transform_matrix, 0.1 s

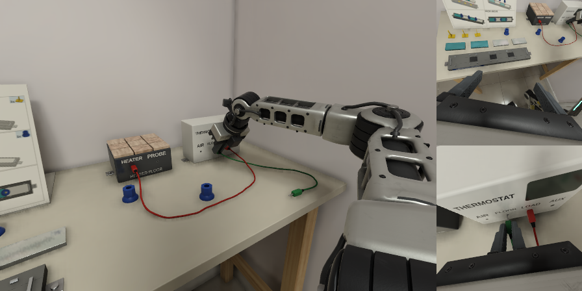R 500 -581 50, 61 -19 -77, -31 -95 0, 12. L 275 192 226, 56 -47 -68, -66 -75 -3, 110. Base. Head -52 20. Camera 98 -73 296, 58 -74 -34, -78 -62 0
right matrix: 0.735 -0.305 0.606 0.500 -0.235 -0.952 -0.194 -0.581 0.636 0.000 -0.771 0.050; gripper: 0.012
left matrix: 0.493 -0.663 0.563 0.275 -0.467 -0.748 -0.472 0.192 0.734 -0.031 -0.678 0.226; gripper: 0.110
base: 0.000 0.000 0.000
head: -0.902 0.346

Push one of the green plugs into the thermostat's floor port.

right matrix: 0.731 -0.308 0.609 0.505 -0.238 -0.951 -0.196 -0.582 0.639 -0.001 -0.769 0.051; gripper: 0.000
head: -0.901 0.347
